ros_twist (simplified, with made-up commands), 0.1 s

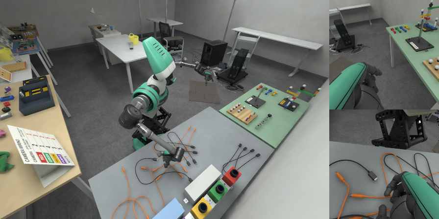R 321 -470 859, -10 -33 -94, -52 82 -23, 9, tips 17 30 107, 18 65 108, 7 43 74, -10 40 66, -22 40 59. L 442 470 992, 45 -21 -87, -44 -90 -1, 72, tips 15 12 123, 15 -106 124, 6 -43 75, -10 -40 66, -21 -39 60. Base. Camera 470 -877 1748, -27 69 -68, 92 38 2

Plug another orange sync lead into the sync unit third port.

right_twist: {linear: {x: -0.080, y: -0.045, z: 0.060}, angular: {x: 0.00, y: 0.57, z: 0.53}}
right_gripper: {position: 0.009}
right_thumb: {thumb_x: 0.000, thumb_y: 0.000, thumb_z: 0.000}
right_index: {index_x: 0.000, index_y: 0.000, index_z: 0.000}
right_middle: {middle_x: 0.000, middle_y: 0.000, middle_z: 0.000}
right_ring: {ring_x: 0.000, ring_y: 0.000, ring_z: 0.000}
right_little: {little_x: 0.000, little_y: 0.000, little_z: 0.000}
left_twist: {linear: {x: 0.000, y: 0.000, z: 0.000}, angular: {x: 0.00, y: 0.00, z: 0.00}}
left_gripper: {position: 0.071}
left_thumb: {thumb_x: 0.000, thumb_y: 0.000, thumb_z: 0.000}
left_index: {index_x: 0.000, index_y: 0.000, index_z: 0.000}
left_middle: {middle_x: 0.000, middle_y: 0.000, middle_z: 0.000}
left_ring: {ring_x: 0.000, ring_y: 0.000, ring_z: 0.000}
left_little: {little_x: 0.000, little_y: 0.000, little_z: 0.000}
cmd_vel: {linear: {x: 0.000, y: 0.000}, angular: {z: 0.00}}
